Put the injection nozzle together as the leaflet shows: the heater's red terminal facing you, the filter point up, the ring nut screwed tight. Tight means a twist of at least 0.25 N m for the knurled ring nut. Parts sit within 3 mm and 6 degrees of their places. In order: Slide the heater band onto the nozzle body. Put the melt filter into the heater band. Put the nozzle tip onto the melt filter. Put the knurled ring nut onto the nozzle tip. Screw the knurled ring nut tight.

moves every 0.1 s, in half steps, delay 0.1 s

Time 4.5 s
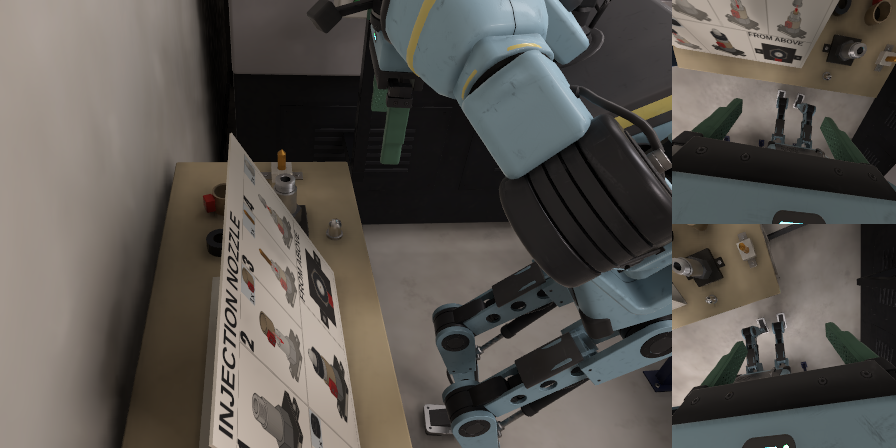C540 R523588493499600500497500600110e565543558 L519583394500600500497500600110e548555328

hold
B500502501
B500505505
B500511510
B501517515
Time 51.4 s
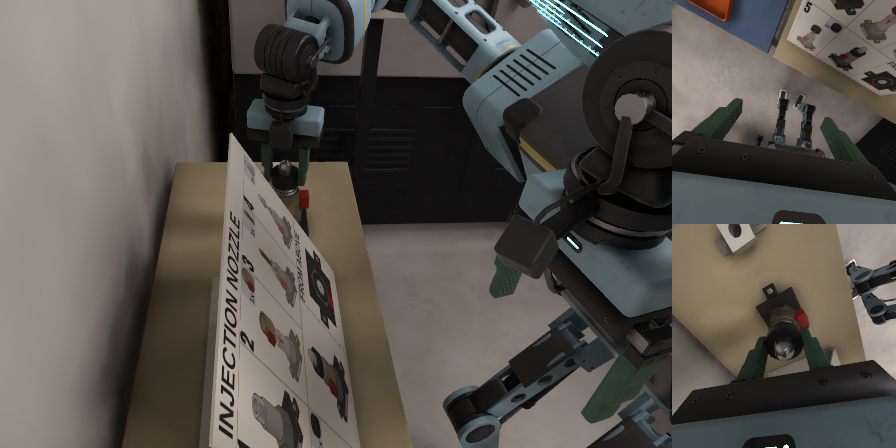C540 R487632436500600500597500476046e532565499 L545583317500600499466501594110e593555263

R500500498500616500500e501486492
R500500498500616500500
R500500498500616500500
R500500498500616498500
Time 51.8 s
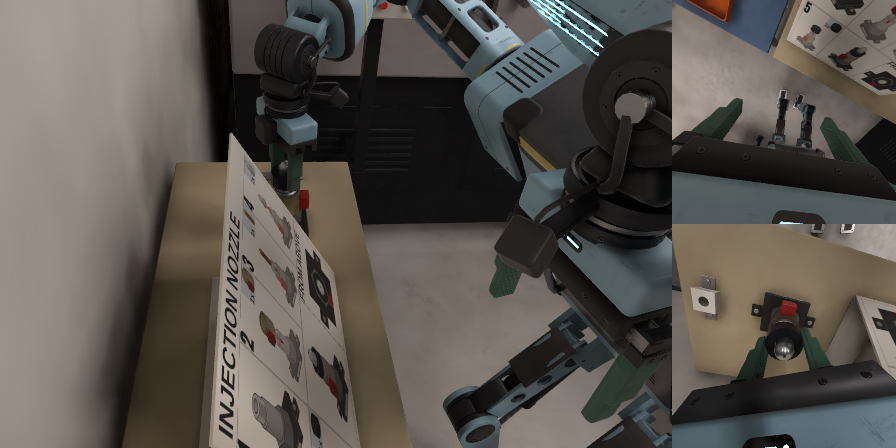C540 R487632436499600500554500416046e533562498 L545583317500600499466501594110e593555263

R500500498500614498500
R500500498502614500500e505478487
R500500498502616500500
R500500498502616498500
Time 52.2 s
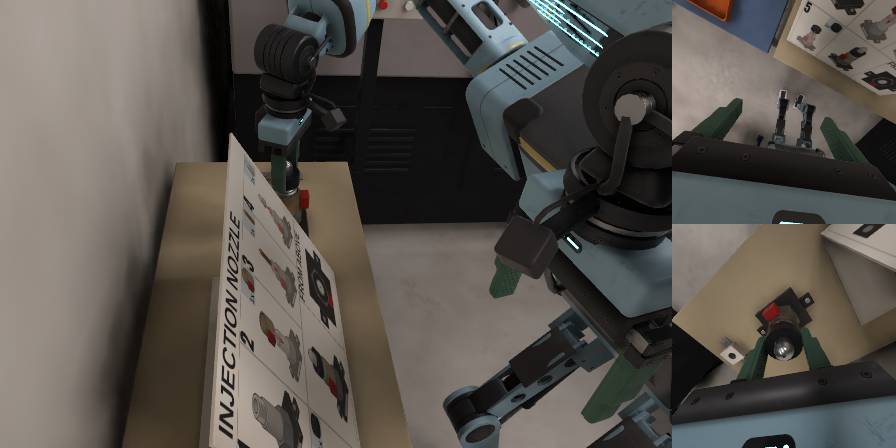C540 R487632436500600500471500404046e534557495 L545583316500600499466501594110e593555263

R500500498500614498500
R500500498500612498500
R500500498500596498500e504474478
R500500498500576498500
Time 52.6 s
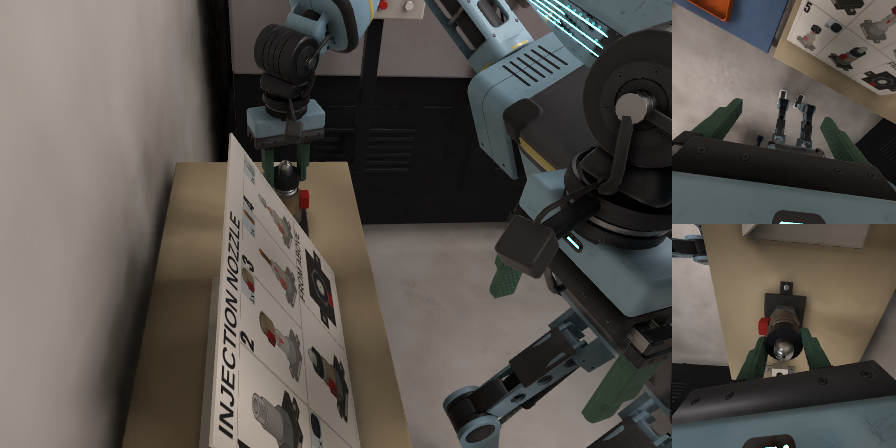C540 R487632436499600500405499468046e536550490 L545583316500600499466501594110e593555263

R500500498500544498500
hold
hold
R500498498500500498514
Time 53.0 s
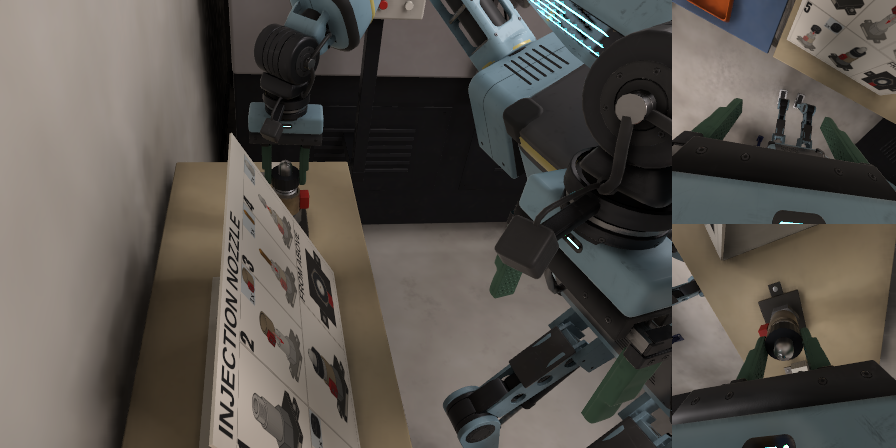C540 R487632436499600500400499495046e537547488 L545583317500600499466501594110e593555263

hold
hold
hold
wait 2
R500502500500494500500
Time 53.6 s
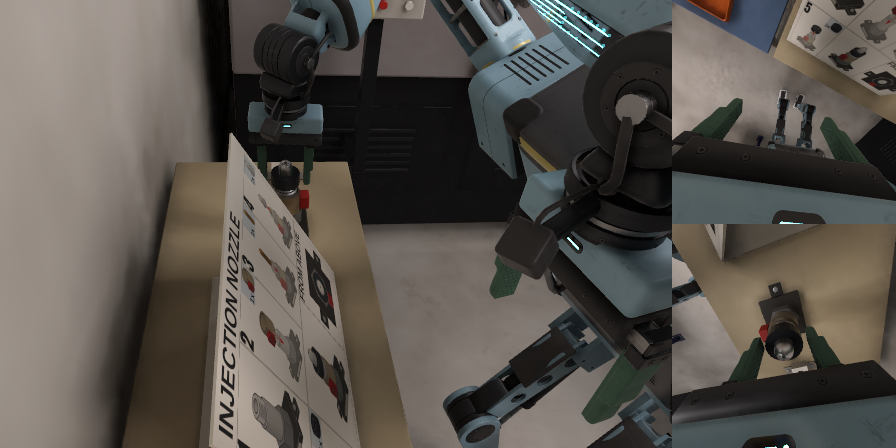C540 R487632436500600500400500495060e536547488 L545583316500600499466500594110e593555263

R500502500500470500500
R500500500500440500500
R500500500500412500500e493532525
R500500500500394500500
